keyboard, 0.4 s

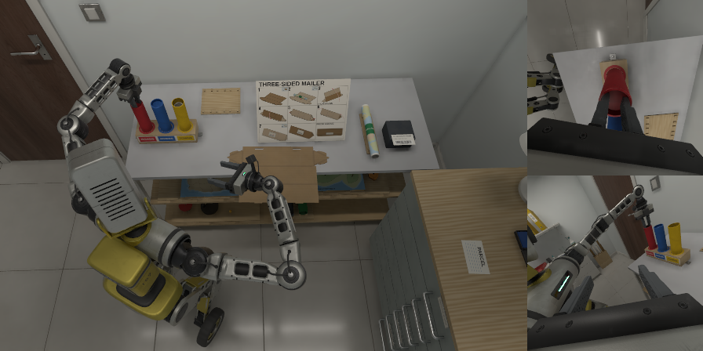R -164 1136 654, -91 21 37, 41 23 88, 80. L -554 1266 1074, 0 100 1, 30 -1 95, 21. Base. Camera 1508, 0 87 49, 100 0 0

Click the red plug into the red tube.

L> r16 z3
